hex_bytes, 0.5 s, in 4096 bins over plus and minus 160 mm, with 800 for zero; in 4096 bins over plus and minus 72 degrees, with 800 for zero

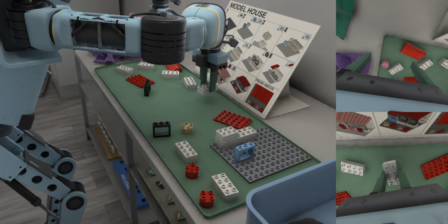R 130 435 936, 1 100 1, 61 0 -79, 30. L -28 379 1287, 0 100 0, 44 0 -90, 110. Base. Camera 490, 0 50 87, 100 0 0

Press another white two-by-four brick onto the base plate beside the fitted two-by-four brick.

7AEDAC7527FA7F888FFFF800800800800800800000800800800
